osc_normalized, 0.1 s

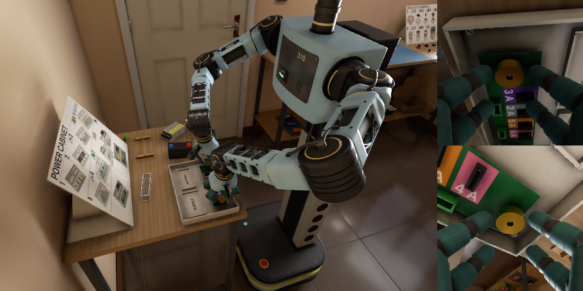R 369 -53 43, -20 -14 -97, 58 -82 0, 31, tips 19 -23 131, 19 24 131, -19 23 131, -19 -23 131. L 382 113 42, -2 -24 -97, 100 -9 0, 31, tips 19 24 131, 19 -24 131, -19 -23 131, -19 23 131. Base. Camera 582 660 733, -25 -73 -64, -95 31 2

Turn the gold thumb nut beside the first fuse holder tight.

[0.022, -0.008, -0.002, 0.001, 0.000, 0.347, 0.43, 0.000, 0.000, 0.000, 0.000, 0.000, 0.000, 0.000, 0.000, 0.000, 0.000, 0.000, 0.000, 0.018, 0.010, -0.002, 0.001, 0.001, 0.344, 0.44, 0.000, 0.000, 0.000, 0.000, 0.000, 0.000, 0.000, 0.000, 0.000, 0.000, 0.000, 0.000, 0.000, 0.000, 0.000]
